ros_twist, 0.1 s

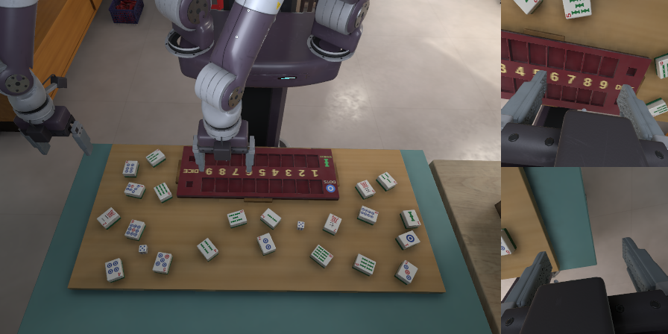R 343 -470 93, 0 0 -100, 0 -100 0, 94. L 407 -80 132, 0 0 -100, 0 -100 0, 94. Base. Camera 800 -38 710, -56 2 -83, -1 100 3

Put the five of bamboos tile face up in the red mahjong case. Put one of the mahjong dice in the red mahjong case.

right_twist: {linear: {x: 0.082, y: 0.077, z: 0.010}, angular: {x: 0.00, y: 0.00, z: 0.00}}
right_gripper: {position: 0.054}
left_twist: {linear: {x: 0.027, y: 0.014, z: -0.014}, angular: {x: 0.02, y: 0.01, z: 0.09}}
left_gripper: {position: 0.054}
cmd_vel: {linear: {x: 0.000, y: 0.000}, angular: {z: 0.00}}
